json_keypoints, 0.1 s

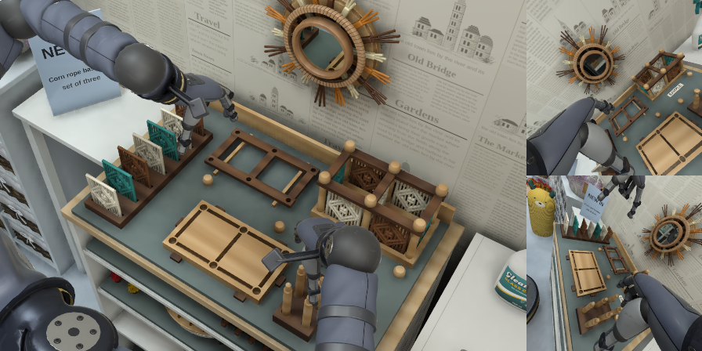R 449 -293 1035, -4 4 -100, 61 80 1, 72, tips 15 -12 123, 15 105 124, 6 44 75, -10 40 67, -21 39 60. L 495 -20 1127, 0 0 -100, -100 0 0, 96, tips 15 12 123, 24 -105 124, 6 -106 125, -10 -40 67, -21 -39 60. Base. Camera -23 -618 1931, 48 43 -76, 68 -74 1
{"right": {"points": [454.6, -298.7, 1154.6, 421.6, -329.9, 1034.4, 477.2, -256.8, 1035.3], "thumb": [15.1, -12.3, 123.0], "index": [15.1, 105.4, 123.7], "middle": [5.8, 43.7, 74.5], "ring": [-9.9, 39.7, 66.6], "little": [-21.3, 38.8, 59.5]}, "left": {"points": [495.4, -20.0, 1247.5, 437.3, -20.0, 1127.5, 553.3, -20.0, 1127.4], "thumb": [15.1, 12.3, 123.0], "index": [23.9, -105.4, 124.3], "middle": [6.1, -106.2, 125.3], "ring": [-10.1, -39.9, 66.5], "little": [-21.2, -38.9, 59.9]}, "base": [0.0, 0.0, 0.000]}

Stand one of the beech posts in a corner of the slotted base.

{"right": {"points": [453.1, -276.6, 1152.6, 428.5, -313.8, 1032.1, 473.4, -233.7, 1033.2], "thumb": [14.9, -12.0, 123.1], "index": [15.0, 105.7, 124.2], "middle": [6.2, 44.2, 75.2], "ring": [-9.9, 39.9, 66.7], "little": [-20.9, 38.8, 60.0]}, "left": {"points": [495.2, -20.0, 1247.6, 437.2, -20.1, 1127.7, 553.2, -20.1, 1127.6], "thumb": [15.1, 12.0, 123.1], "index": [23.5, -105.6, 124.3], "middle": [6.1, -106.3, 125.3], "ring": [-10.2, -40.1, 66.8], "little": [-20.6, -38.9, 60.1]}}
